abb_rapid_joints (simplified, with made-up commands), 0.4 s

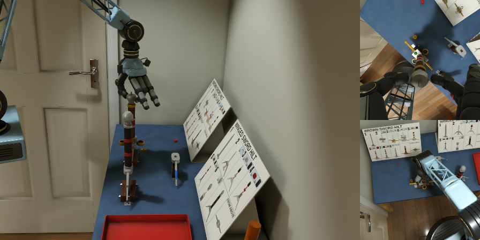R joints -15 14 -13 116 4 50 68, 601 30 282, 0 0 -100, 36 -93 0, 48, tips 0 -37 158, 30 119 162, 0 35 160, -30 122 160. Torso joints 447. Camera 113 -1361 791, 42 82 -37, 90 -44 4
MoveAbsJ [-14.7,14.0,-13.2,116.2,4.3,50.2,68.1], v10, fine, tool0;
g_MoveTo 48.1;
Set_thumb [0.0,-36.8,158.0];
Set_index [30.3,118.5,162.5];
Set_middle [0.0,34.5,160.1];
Set_ring [-30.3,121.7,159.6];
Set_torso [447.0];

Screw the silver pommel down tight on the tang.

MoveAbsJ [-9.1,13.8,-6.8,116.2,2.2,50.1,29.5], v80, fine, tool0;
g_MoveTo 47.7;
Set_thumb [0.0,-36.4,157.8];
Set_index [30.3,124.1,157.2];
Set_middle [0.0,34.3,160.1];
Set_ring [-30.3,126.1,155.3];
